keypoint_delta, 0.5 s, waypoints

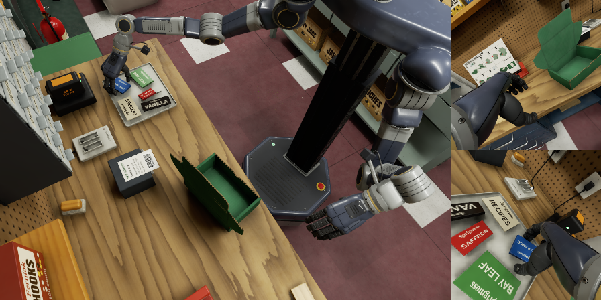R -363 999 813, -2 100 -2, -56 -3 -83, 66, tips 15 6 125, 23 88 126, 7 87 126, -10 40 66, -21 39 60. L 292 815 241, -23 97 7, 87 18 46, 60, tips 15 -9 124, 21 -84 125, 4 -84 125, -13 -85 121, -28 -87 109. Base. Camera 1899, 4 88 47, 100 -5 0

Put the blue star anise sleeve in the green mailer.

R500502500496501494504501506t500505500i500496500m500495500r500500500l500500500 L500500500500500500500500500t500500500i500501500m500500500r500500500l500501500 B500500500
